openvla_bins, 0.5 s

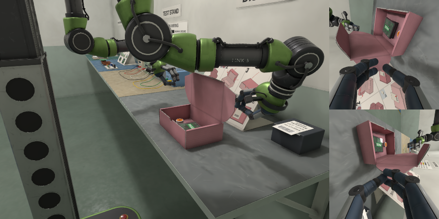R 249 -9 678, -33 20 92, -21 -97 13, 0, tips 0 -2 143, 12 6 146, -12 4 146. L 43 -132 1022, 62 68 -40, -31 67 67, 9, tips 0 5 145, 12 -21 147, -12 -21 147. Base. Camera 403, -2 -94 -35

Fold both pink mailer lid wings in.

128 128 128 128 128 128 0 128 127 128 128 128 128 128 129 129 155 123 140 123 179 152 1 128 128 128 128 135 128 128 134 128 128 128 128
